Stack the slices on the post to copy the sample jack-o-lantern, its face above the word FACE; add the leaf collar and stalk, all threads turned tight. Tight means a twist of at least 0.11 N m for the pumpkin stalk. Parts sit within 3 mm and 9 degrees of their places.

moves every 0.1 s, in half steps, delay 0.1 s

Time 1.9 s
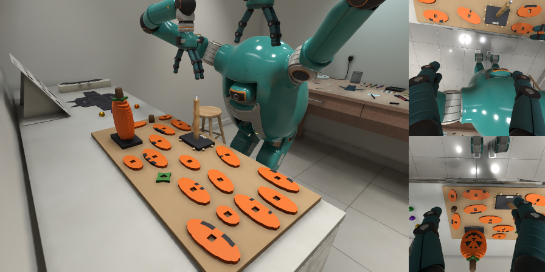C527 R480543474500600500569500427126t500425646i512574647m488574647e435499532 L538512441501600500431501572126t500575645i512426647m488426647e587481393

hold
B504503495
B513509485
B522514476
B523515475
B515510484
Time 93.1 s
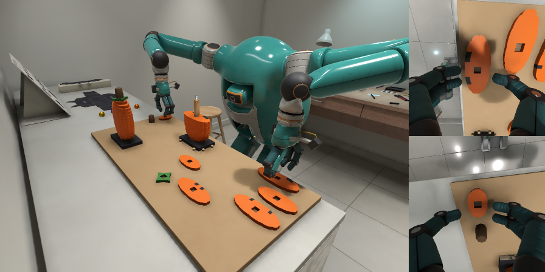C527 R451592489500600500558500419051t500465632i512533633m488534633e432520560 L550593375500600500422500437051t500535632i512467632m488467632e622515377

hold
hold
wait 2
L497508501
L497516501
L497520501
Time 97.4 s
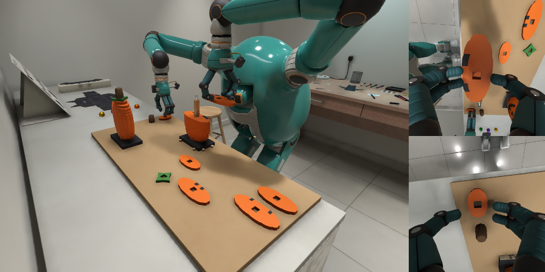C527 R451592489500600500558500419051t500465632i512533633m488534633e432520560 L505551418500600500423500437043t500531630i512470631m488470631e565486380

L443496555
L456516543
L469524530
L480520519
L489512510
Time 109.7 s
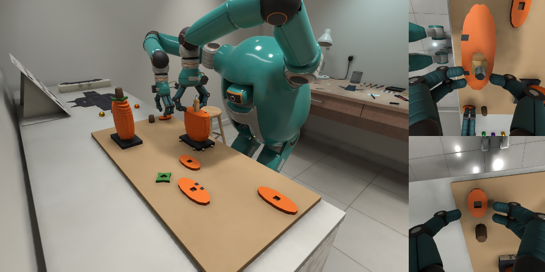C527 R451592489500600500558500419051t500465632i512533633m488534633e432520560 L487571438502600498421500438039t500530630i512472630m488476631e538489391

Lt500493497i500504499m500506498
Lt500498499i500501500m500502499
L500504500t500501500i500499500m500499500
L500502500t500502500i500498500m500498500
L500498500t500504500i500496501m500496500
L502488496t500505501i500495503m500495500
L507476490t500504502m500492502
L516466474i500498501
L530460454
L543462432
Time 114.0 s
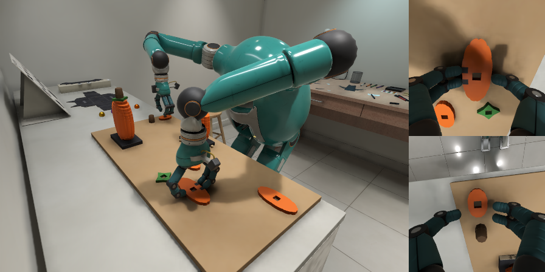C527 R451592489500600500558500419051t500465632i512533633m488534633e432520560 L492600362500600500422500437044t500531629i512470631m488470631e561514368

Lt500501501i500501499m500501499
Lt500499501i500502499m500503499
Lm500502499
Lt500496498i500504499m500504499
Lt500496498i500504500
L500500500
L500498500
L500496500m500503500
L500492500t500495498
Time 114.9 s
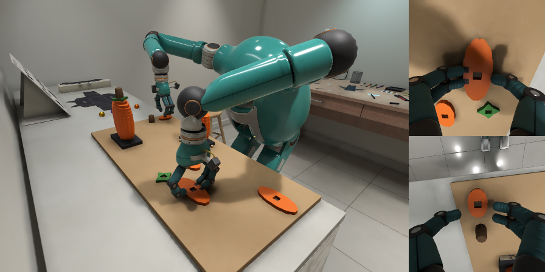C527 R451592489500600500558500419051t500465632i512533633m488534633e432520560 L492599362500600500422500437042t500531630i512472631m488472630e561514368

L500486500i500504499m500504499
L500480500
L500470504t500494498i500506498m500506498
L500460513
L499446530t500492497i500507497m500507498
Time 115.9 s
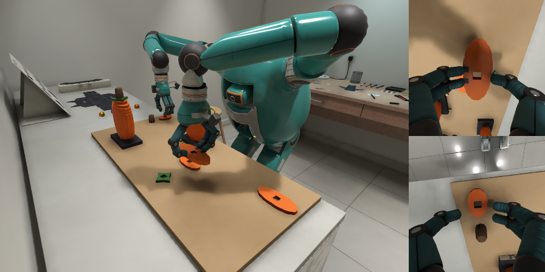C527 R451592489500600500558500419051t500465632i512533633m488534633e432520560 L492574379499600499422499437042t500531630i512472631m488472631e565500372

L499428603
L500434606e480456528
L499440607503500499500e476454533
L500446610
L498462605
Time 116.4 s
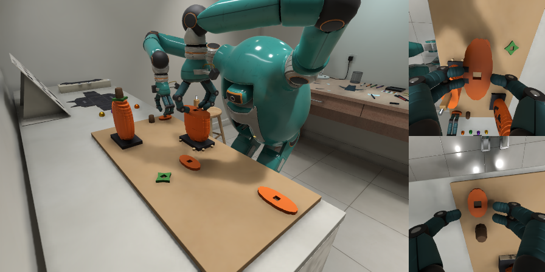C527 R451592489500600500558500419051t500465632i512533633m488534633e432520560 L492557405499600499422499437042t500531630i512472631m488472631e561490378

L498476594
L500492577
L500502562
L499508541
L499508526
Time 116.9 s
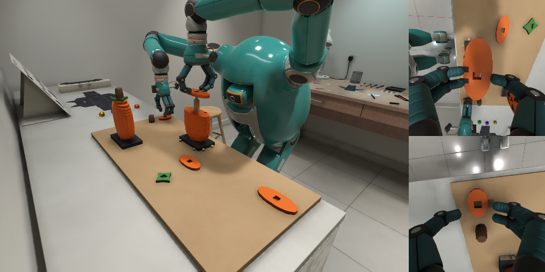C527 R451592489500600500558500419051t500465632i512533633m488534633e432520560 L492552429500600500422500437042t500531630i512472631m488472631e551484387

L501506512
hold
hold
hold
L500506500
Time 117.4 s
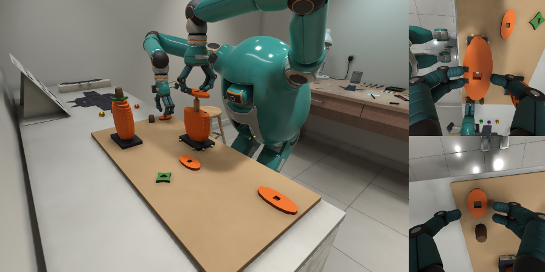C527 R451592489500600500558500419051t500465632i512533633m488534633e432520560 L492553432500600500422500437042t500531630i512472631m488472631e551484387

L499514502
L499520502
L500520500e497502501
L501520498e499500502
L500518500
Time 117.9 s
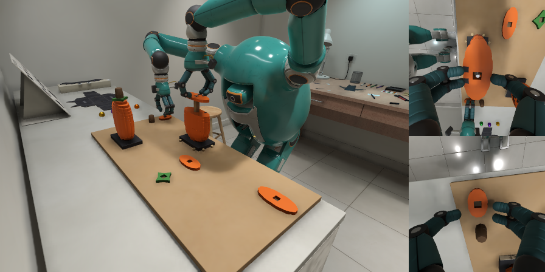C527 R451592489500600500558500419051t500465632i512533633m488534633e432521560 L492558432500600500422500437042t500531630i512472631m488472631e550485387

L500522500
L500530500
L500536500
L500536500
L500530500
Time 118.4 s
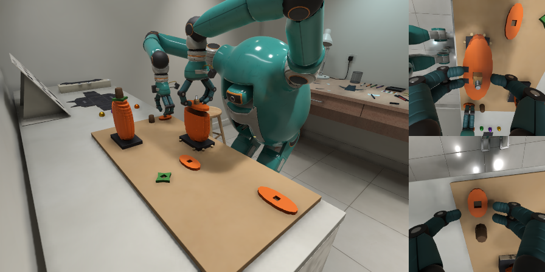C527 R451592489500600500558500419051t500465632i512533633m488534633e432520560 L492565432500600500422500437042t500531630i512472631m488472631e548487386

L500520500
L500510500
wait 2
L498504499t500495498i500504499m500503499
Lt500499500i500500501m500500501
Lt500502500i500498500m500498500
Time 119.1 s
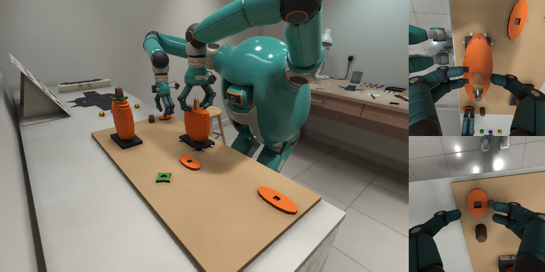C527 R451592489500600500558500419051t500465632i512533633m488534633e432520560 L492569432500600500422500437042t500531630i512472631m488472631e547489386

L501500498t500503500i500497500m500497500
L503490493t500505502i500495501m500495501
L509478486i500495502m500495502
L524474467t500502502i500497502m500497502
L539480443
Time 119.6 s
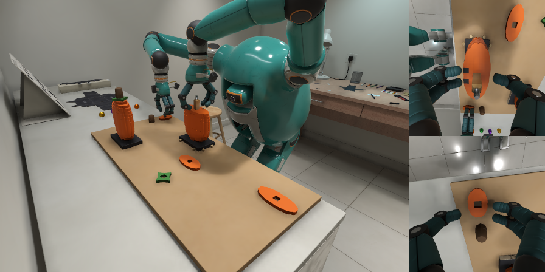C527 R451592489500600500558500419051t500465632i512533633m488534633e432520560 L493566429500600500422500437051t500536631i512467632m488467632e549488385

L556492418t500499500e587510459
L566504400e603520458
L571514394e609532460
L573522395e608540466
L573526395e606542476
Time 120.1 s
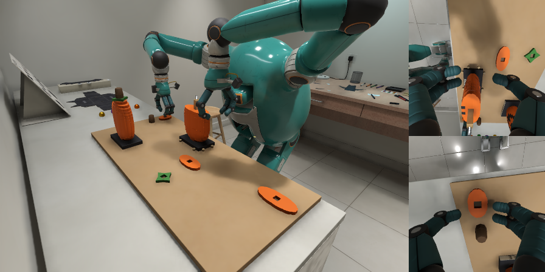C527 R451592489500600500558500419051t500465632i512533633m488534633e432520560 L511567402499600501422500437051t500535632i512467633m488467633e579495373

L573532395e602544485
L571536394e596544494
L570540396e586542500
L567542403
L561542411
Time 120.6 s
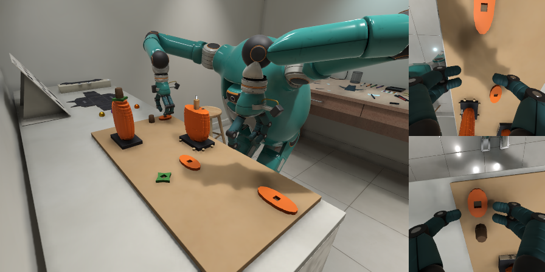C527 R451592489500600500558500419051t500465632i512533633m488534633e432520560 L528575377499600501422500437051t500535632i512467633m488467633e600505371

L554542421
L547540431498498499500
L537540444
L529540456498500499500
L521538468
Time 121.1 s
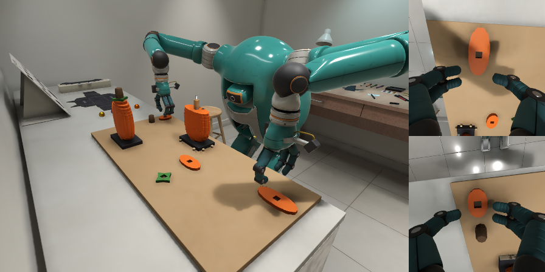C527 R451592489500600500558500419051t500465632i512533633m488534633e432520560 L542588357500600501422500437051t500535632i512467633m488467633e613512372

L515534478
L507526490
L502518496
hold
L500502500
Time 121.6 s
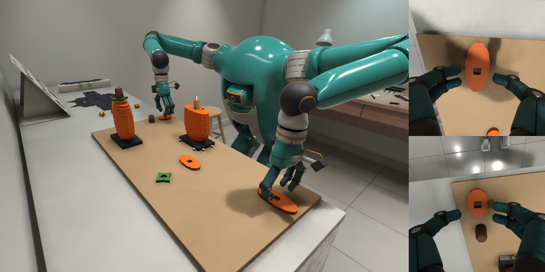C527 R451592489500600500558500419051t500465632i512533633m488534633e432520560 L544594354500600500422500437051t500535632i512467633m488467633e613513372

L500500500
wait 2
L498512499t500499499i500501499m500501499
L497524501
L497526501
L500520500
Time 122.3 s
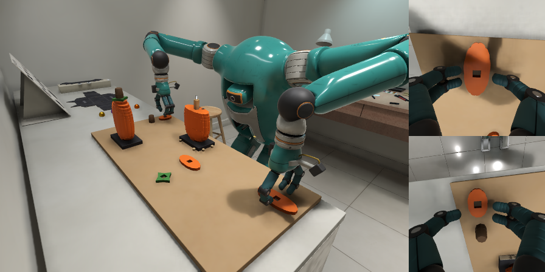C527 R451592489500600500558500419051t500465632i512533633m488534633e432520560 L543598354500600500422500437049t500534631i512468632m488468632e611513371

hold
L500502500
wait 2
Lt500496499i500504499m500504499
hold
Li500504499m500504499
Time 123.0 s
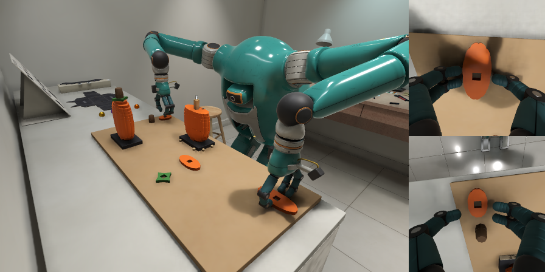C527 R451592489500600500558500419051t500465632i512533633m488534633e432520560 L543599354500600500422500437044t500531630i512470631m488470631e611513371

Li500506499m500506499
Lt500498500
Lt500496499i500501499m500501499
Lt500494498i500501499m500501499
hold
Lt500494498i500502499m500503499
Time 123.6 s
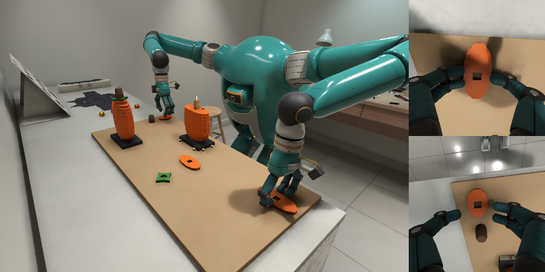C527 R451592489500600500558500419051t500465632i512533633m488534633e432520560 L543599354500600500422500437040t500529630i512472630m488472630e611513371

Li500503499
hold
L500500500t500493498i500504499m500505499
L500496500
L500492500t500492497i500505498
L500488500i500506498m500506498
L500484500
L498476504
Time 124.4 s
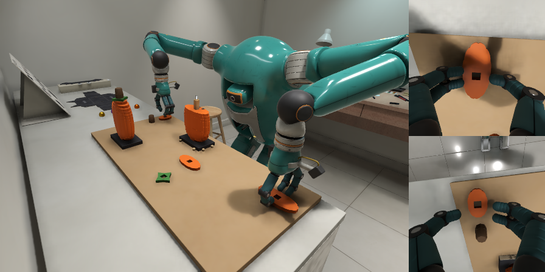C527 R451592489500600500558500419051t500465632i512533633m488534633e432520560 L543597354500600500422500437040t500529630i512471631m488471631e612513372

L493466510
L483452523
L471440544
L457432564e477478498
L445428580e460468495
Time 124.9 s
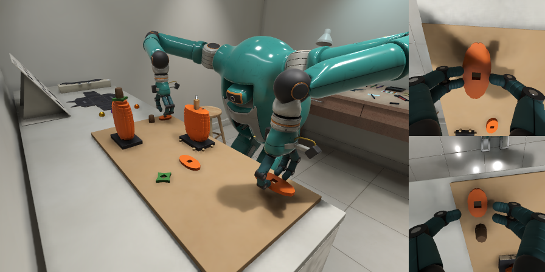C527 R451592489500600500558500419051t500465632i512533633m488534633e432520560 L540587359500600500422500437040t500529630i512471631m488471631e612512372

L438428590
L436434596
L433436597
L432438599e419450504
L432442599e414444513
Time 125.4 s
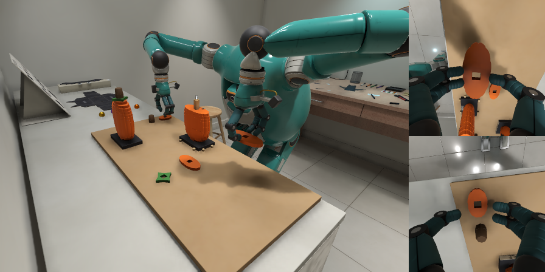C527 R451592489500600500558500419051t500465632i512533633m488534633e432520560 L524568383500600499422500437040t500529630i512471631m488471631e597502371

L431442600e411446521
L431444600e407454525
L431448600e404466526
L435456598
L440468591
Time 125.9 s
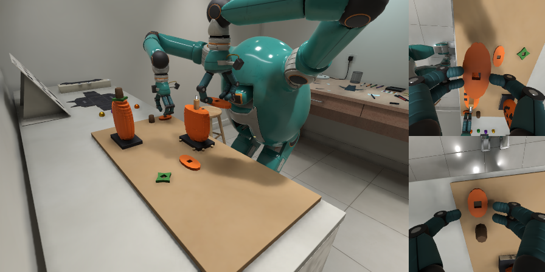C527 R451592489500600500558500419051t500465632i512533633m488534633e432520560 L504551413500600499423500437040t500529630i512471631m488471631e566487379

L449488578
L459516560
L470528541
L481522527
L489512515
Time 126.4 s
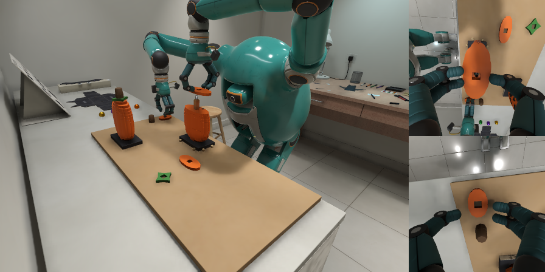C527 R451592489500600500558500419051t500465632i512533633m488534633e432521560 L492552430501600499423500437040t500529630i512471631m488471631e551485386

hold
hold
hold
L500508500
L500514500502498501500
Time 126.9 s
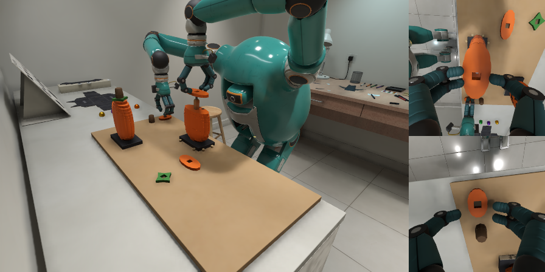C527 R451592489500600500558500419051t500465632i512533633m488534633e432520560 L491553431500600500423500437040t500529630i512471631m488471631e550486386

L501520498e500500500
L499520497e497500501
L500518500
L500518500
L500522500
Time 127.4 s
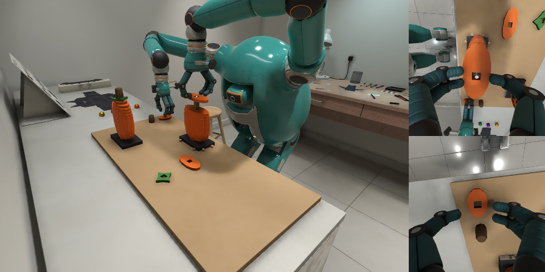C527 R451592489500600500558500419051t500465632i512533633m488534633e432520560 L491558431500600501423500436040t500529630i512472631m488471631e549487386

L500526500
L500528500
L500528500
L500522500
L500514500
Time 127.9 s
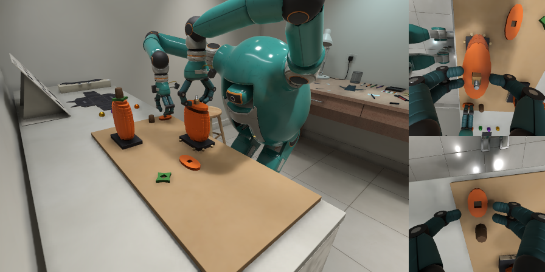C527 R451592489500600500558500419051t500465632i512533633m488534633e432520560 L491565431500600501423500436040t500529630i512471631m488471631e547489385

hold
L500502500
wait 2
L500504500t500496498i500503499m500503499
Lt500500501i500501500m500501500
L500502500t500502500i500498500m500498500
L500500500t500503500i500497500m500497500
L502488496t500504500i500495502m500495502
L506474492t500504501i500497501m500497501
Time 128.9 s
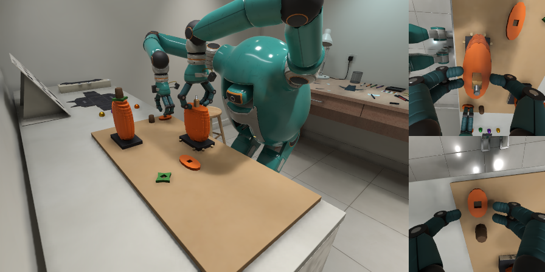C527 R451592489500600500558500419051t500465632i512533633m488534633e432520560 L492566431500600501423501436044t500531630i512470630m488470631e547489385

L518462480
L533458462
L544468434
L545490413e580512464
L520528404498502499500
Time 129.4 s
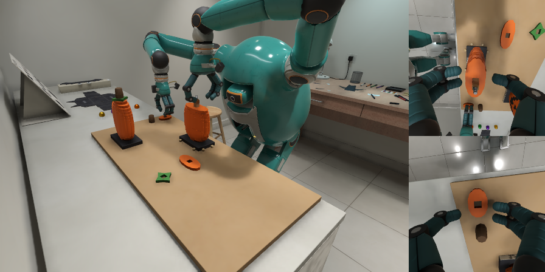C527 R451592489500600500558500419051t500465632i512533633m488534633e432520560 L499558420499600501423500436049t500534631i512468631m488468632e563489378

L491562410
L468582426
L457584445
L458578463
L462570473e461528499
